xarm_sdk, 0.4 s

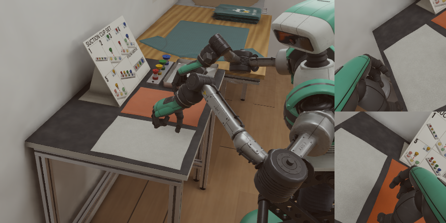R 516 -11 141, -1 12 -99, 100 -5 -1, 36, tips 15 12 124, 15 82 125, 6 44 74, -10 40 66, -21 39 60. L 517 239 142, -1 -14 -99, -100 2 0, 35, tips 15 -12 125, 15 -82 125, 6 -43 74, -10 -40 66, -21 -39 60. Base. Camera 275 1208 772, 21 -84 -50, -96 -27 4
right.set_servo_cartesian([516.3, -10.6, 141.1, -179.3, -6.7, 87.3])
right.set_gripper_position(321)
right.move_thumb(14.9, 11.7, 124.4)
right.move_index(15.1, 82.4, 125.1)
right.move_middle(6.1, 43.5, 74.3)
right.move_ring(-9.8, 40.2, 66.4)
right.move_little(-21.5, 39.4, 59.7)
left.set_servo_cartesian([516.8, 239.4, 142.1, 179.7, -8.2, -91.3])
left.set_gripper_position(313)
left.move_thumb(14.8, -12.3, 124.6)
left.move_index(15.2, -82.0, 125.5)
left.move_middle(5.8, -43.2, 73.9)
left.move_ring(-9.7, -40.3, 65.9)
left.move_little(-20.8, -38.7, 59.6)
base.move(0.0, 0.0, 0.0)

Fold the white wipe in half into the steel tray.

right.set_servo_cartesian([514.0, 36.0, 141.7, -179.8, -7.7, 88.9])
right.set_gripper_position(322)
right.move_thumb(15.0, 11.9, 124.3)
right.move_index(15.1, 82.2, 125.1)
right.move_middle(6.1, 43.3, 74.4)
right.move_ring(-9.9, 39.6, 66.4)
right.move_little(-21.1, 39.6, 59.9)
left.set_servo_cartesian([516.7, 239.3, 142.0, 179.7, -8.3, -91.3])
left.set_gripper_position(311)
left.move_thumb(14.9, -12.0, 124.7)
left.move_index(15.2, -82.3, 125.5)
left.move_middle(5.8, -43.2, 74.6)
left.move_ring(-9.8, -40.4, 65.8)
left.move_little(-21.3, -38.6, 59.8)
